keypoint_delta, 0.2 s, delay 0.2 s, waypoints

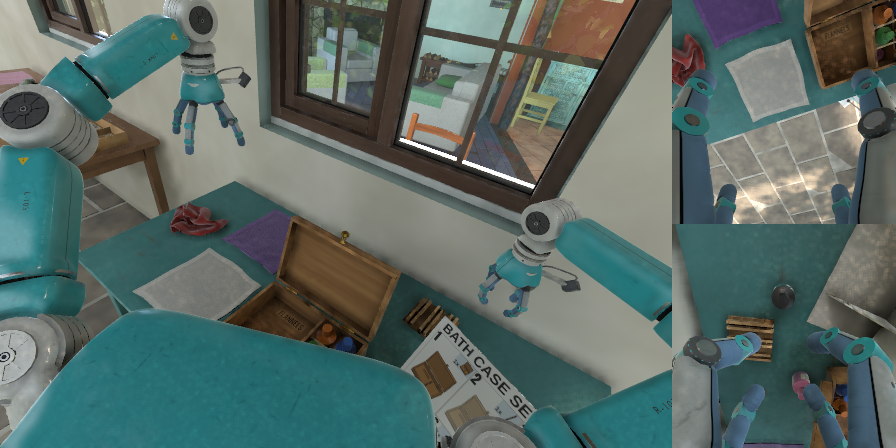R 401 521 456, -1 100 1, -99 -1 -15, 53, tips 0 -33 123, 33 0 123, 0 33 124, -33 0 123. L -243 304 666, 0 100 0, 98 0 -20, 126, tips 0 73 123, 73 0 123, 0 -73 123, -73 0 123. Base. Camera 811, 6 61 79, 100 -10 0

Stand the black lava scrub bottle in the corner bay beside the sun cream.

R509580499494500498502499501t500500500i499500500m500500500r499500500 L500500500500500501500500502 B500500500
